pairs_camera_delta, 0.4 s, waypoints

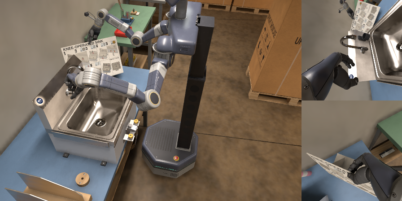R -463 -434 1699, -25 97 0, -49 -13 86, 0, tips 14 39 124, 21 51 124, 6 51 125, -10 43 56, -22 42 51. L -370 -37 1062, -58 64 50, 27 74 -62, 37, tips 15 -21 124, 24 -73 125, 6 -73 125, -10 -41 66, -22 -39 60. Base. Camera 1927, 2 -72 -69

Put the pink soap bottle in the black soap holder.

R: position x=-4 y=+27 z=+33 rotation rx=+0.2 ry=+1.4 rz=+1.3 thumb thumb_x=+5 thumb_y=+37 thumb_z=-20 index index_x=-2 index_y=-13 index_z=-6 middle middle_x=-1 middle_y=-20 middle_z=-13 ring ring_x=+0 ring_y=+0 ring_z=+0 little little_x=+1 little_y=-1 little_z=+0 | L: position x=+0 y=+0 z=+0 grip=-1 thumb thumb_x=+0 thumb_y=+1 thumb_z=+0 index index_x=+1 index_y=+0 index_z=+0 middle middle_x=+0 middle_y=+0 middle_z=+0 ring ring_x=+0 ring_y=+0 ring_z=+0 little little_x=+0 little_y=+0 little_z=+0 | base forward=+0 left=+0 turn_left=+0.0
